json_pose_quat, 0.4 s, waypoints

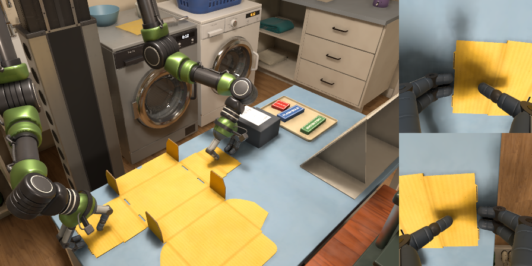R 507 -247 2, 0 8 -100, 2 -100 -8, 40, tips 0 -29 129, 12 28 131, -12 28 131. L 499 240 3, 1 -7 -100, 2 -100 7, 40, tips 0 29 129, 12 -28 131, -12 -28 131. Base. Camera 1108 -376 737, -62 52 -59, 65 76 -1
{"right": {"position": [0.507, -0.247, 0.002], "rotation": [0.039, -0.999, -0.008, 0.002], "gripper": 0.040, "thumb": [0.000, -0.029, 0.129], "index": [0.012, 0.028, 0.131], "middle": [-0.012, 0.028, 0.131]}, "left": {"position": [0.499, 0.240, 0.003], "rotation": [0.036, 0.999, 0.010, 0.003], "gripper": 0.040, "thumb": [0.000, 0.029, 0.129], "index": [0.012, -0.028, 0.131], "middle": [-0.012, -0.028, 0.131]}, "base": [0.000, 0.000, 0.000]}

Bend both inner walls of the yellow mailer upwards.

{"right": {"position": [0.507, -0.237, 0.019], "index": [0.012, 0.028, 0.130], "middle": [-0.012, 0.028, 0.130]}, "left": {"position": [0.499, 0.230, 0.018], "thumb": [0.000, 0.029, 0.130], "index": [0.012, -0.028, 0.130], "middle": [-0.012, -0.028, 0.130]}}
